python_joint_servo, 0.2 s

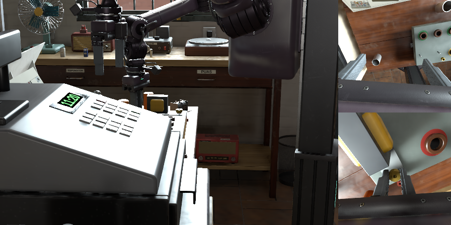R joints 93 38 -111 87 -70 4 -32, 520 -211 80, -1 1 -100, 16 99 1, 21. L joints -22 137 34 122 -67 37 151, 408 251 313, 0 0 -100, -2 -100 0, 110. Torso joints 804. Base. Camera -175 1540 561, 30 -92 -26, -95 -31 0
right.servo_j([1.617, 0.665, -1.941, 1.511, -1.228, 0.066, -0.566])
right.gripper.move(0.021)
left.servo_j([-0.376, 2.383, 0.597, 2.122, -1.177, 0.645, 2.637])
left.gripper.move(0.110)
torso.move(0.804)
base.move(0.000, 0.000, 0.000)

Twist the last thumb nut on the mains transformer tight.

right.servo_j([1.570, 0.676, -1.869, 1.497, -1.273, 0.027, -0.111])
right.gripper.move(0.009)
left.servo_j([-0.375, 2.384, 0.598, 2.121, -1.178, 0.648, 2.637])
base.move(0.000, 0.000, -0.001)
